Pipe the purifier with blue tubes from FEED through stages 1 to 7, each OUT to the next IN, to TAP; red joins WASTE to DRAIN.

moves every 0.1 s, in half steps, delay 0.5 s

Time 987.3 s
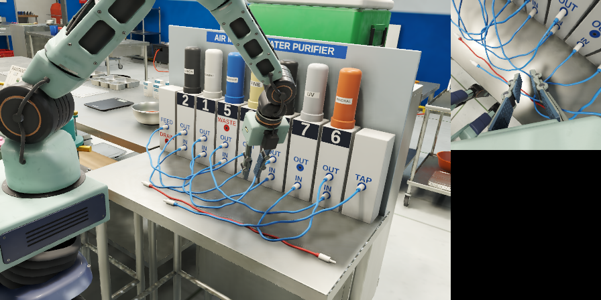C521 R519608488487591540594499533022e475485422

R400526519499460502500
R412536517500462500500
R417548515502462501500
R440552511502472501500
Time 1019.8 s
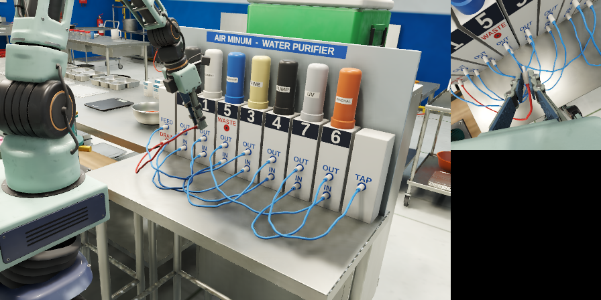C521 R485587529532591525562500421013e423467452

R517540524
R515538517
R509524510
hold
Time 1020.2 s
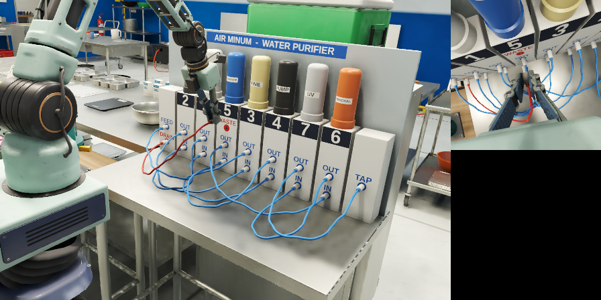C521 R494589546526591532579500438013e436474462

hold
hold
R503500503497500503500
R504500506493500506500
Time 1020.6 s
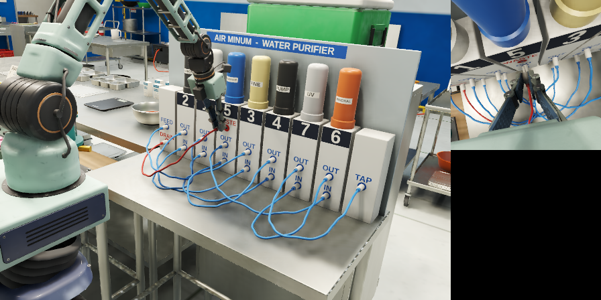C521 R498597551525591533579500439013e441479468

R505500508492500505500
R506500507492500505500
R504504506
R504504506
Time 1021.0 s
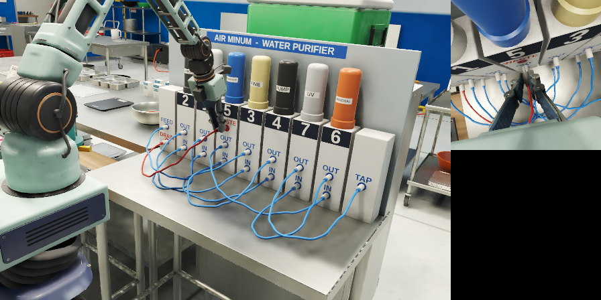C521 R498597551525591533579500439013e441480469

R502504505
R502502505
R504502506
R506498507
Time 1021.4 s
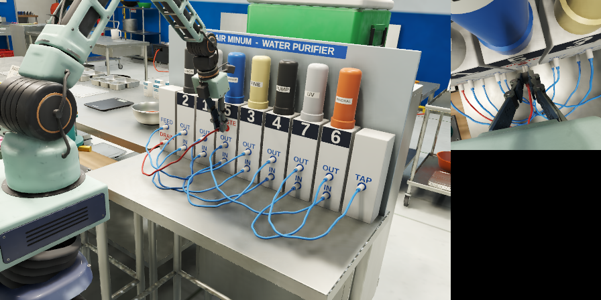C521 R499597553522594528579500439013e444482472

R506498507503500499500
R507496509
R507496509
R508496512
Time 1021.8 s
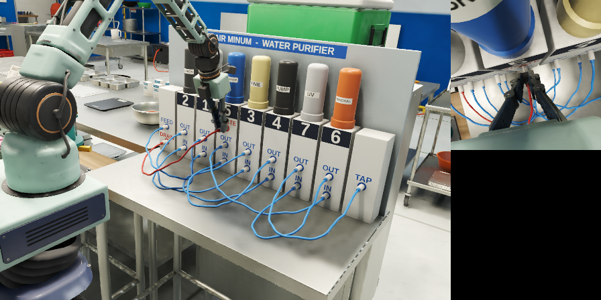C521 R500598554522594528579500439013e444484473

hold
hold
R506496507
hold
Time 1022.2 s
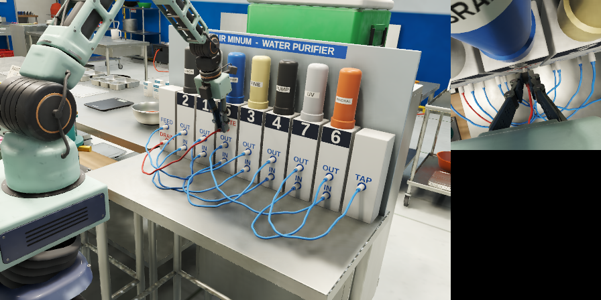C521 R501598555521594528579500439013e445484473

hold
R504498506
R504498506501500498510
R504498506500498500508
hold
R501502498500500500500
hold
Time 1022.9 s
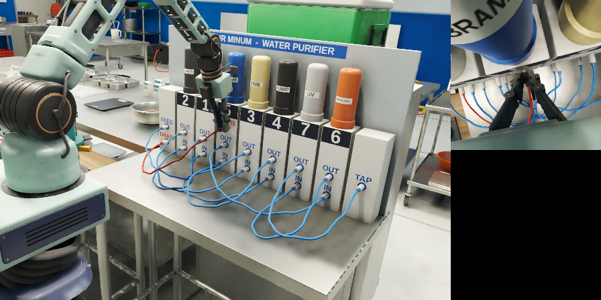C521 R501598555521594528579500439013e446485474

R496500494503500497500
R493500491507500494500
R491500490509500493500
R491500490508500495500
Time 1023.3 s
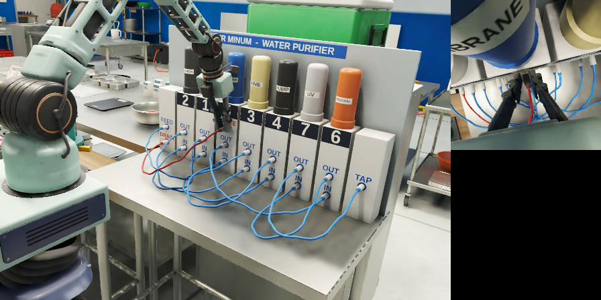C521 R502598556521594528580500440022e446485474

hold
hold
R500500500500500500500
R500500500500500500478
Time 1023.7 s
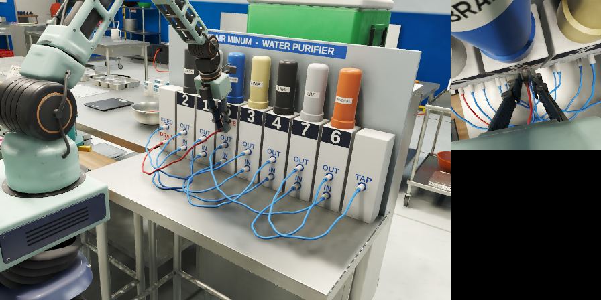C521 R501598555524592531580500439021e445484473

hold
hold
hold
hold
hold
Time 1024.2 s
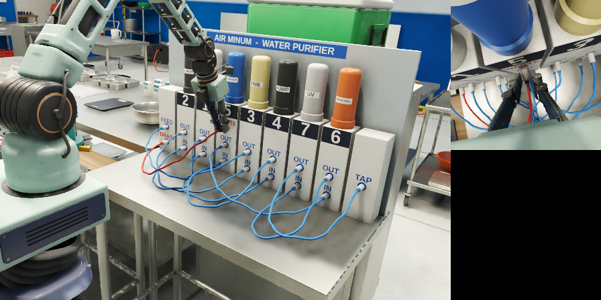C521 R500598554525591534580500439022e443482471

hold
hold
R509498510503500497500
R516496519506500496500
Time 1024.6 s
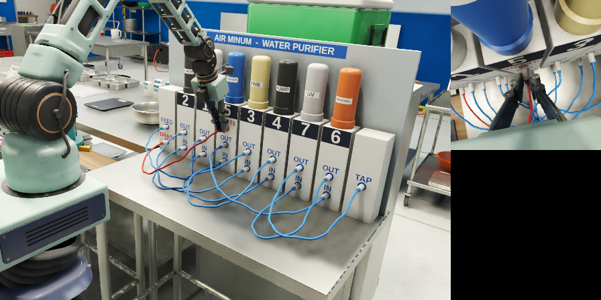C521 R500598554526591534579500439014e443482471

R520494525506500496500
R523492528507500494500
R526490532509500493500
R526490532512500492500
R528488532
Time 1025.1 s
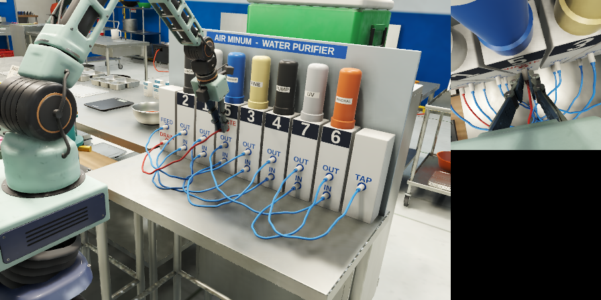C521 R500598554526590534580500439013e443482471

R526490532
R520494525507500494500
R513496516503500497500
R506498507500500500500
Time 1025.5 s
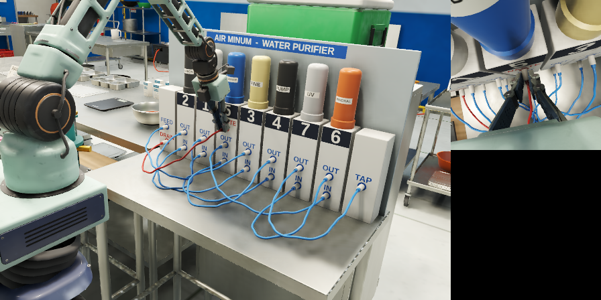C521 R501598555526590534580500439013e444483472

R500500500500500500500
R499502497500500500500
hold
hold
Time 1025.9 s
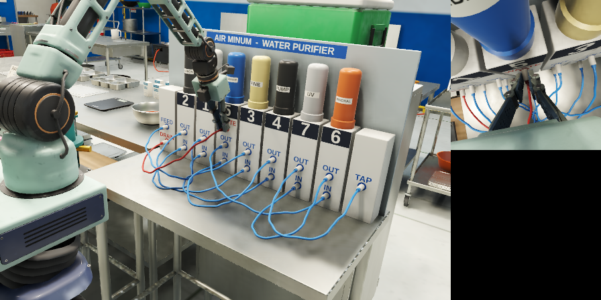C521 R501598555526590534580500439013e444483472

R501502503500500500513
R505496504
R500476500
R490452487
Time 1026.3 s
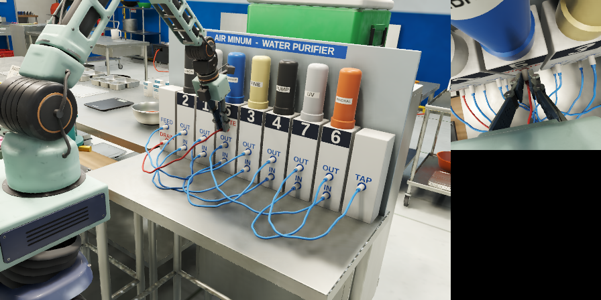C521 R501598555526591534579500439013e444482472

R479440472
R470442461
R457452445
R444460429499500502540
R437466420499500502540
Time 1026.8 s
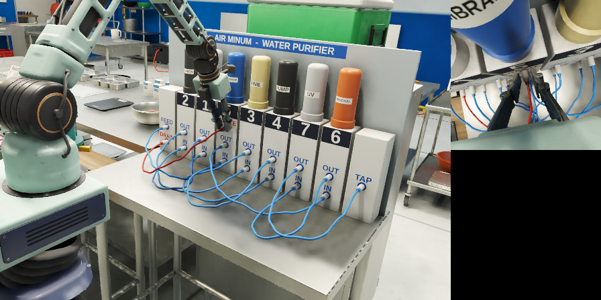C521 R501596555526591534579500439027e443482471

R436468415498500499540
R436472415498500499540
R437474420497500501540
R449480433497500501539
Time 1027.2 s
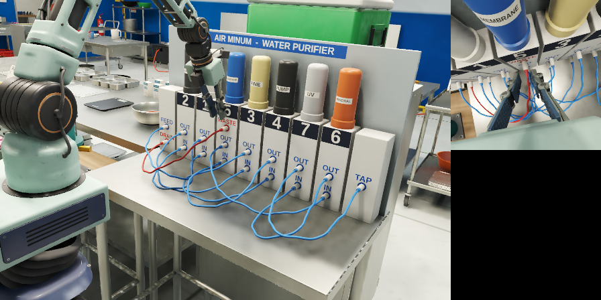C521 R495584547526590534580500439027e436473461

R461486451
R480494475
hold
R500502500
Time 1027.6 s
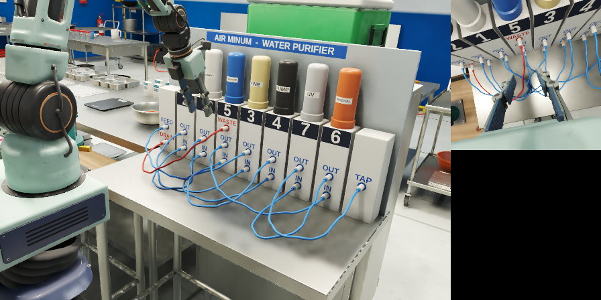C521 R481577529526590534580500439057e425464443

hold
hold
hold
hold
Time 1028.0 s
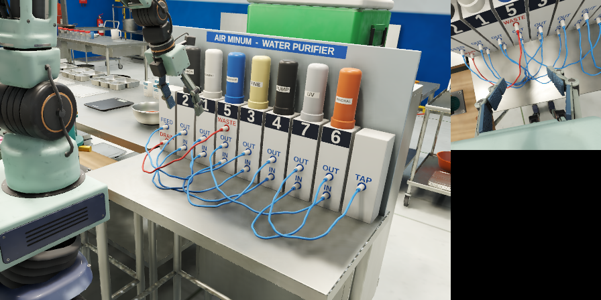C521 R473573518526590534580500439096e419462430

hold
hold
hold
hold
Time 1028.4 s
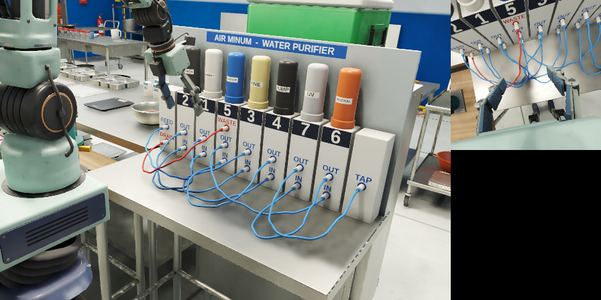C521 R473574518526591533580499439096e419462430

hold
hold
hold
hold
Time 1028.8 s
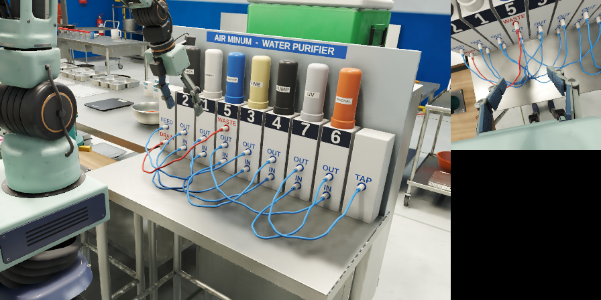C521 R473574518526591533580499439096e419462430

hold
hold
hold
hold
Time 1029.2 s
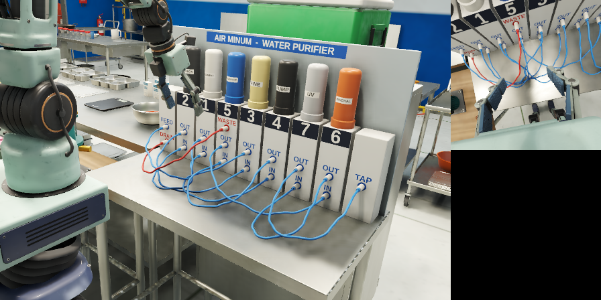C521 R473574518526591533580499439096e419462430

done
